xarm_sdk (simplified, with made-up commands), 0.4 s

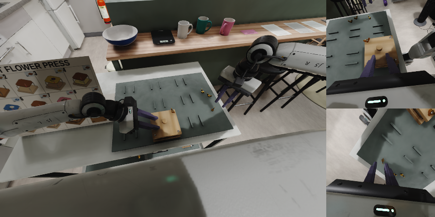R 394 -350 101, 0 0 -100, 85 53 0, 29. L 355 -17 76, 0 -67 -75, -100 -1 0, 38. Base. Head -10 57. Camera 137 -12 534, 53 -10 -84, -18 -98 0
right.set_servo_cartesian([393.7, -349.8, 101.3, 179.9, 0.1, 121.9])
right.set_gripper_position(189)
left.set_servo_cartesian([354.5, -17.1, 75.7, 179.8, -41.8, -89.4])
left.set_gripper_position(254)
base.move(0.0, 0.0, 0.0)
head.move(-10.5, 57.4)

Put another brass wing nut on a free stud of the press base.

right.set_servo_cartesian([406.4, -345.7, 63.2, 180.1, 0.2, 123.6])
left.set_servo_cartesian([353.6, -14.7, 62.4, 179.7, -40.3, -89.2])
head.move(-10.4, 57.3)
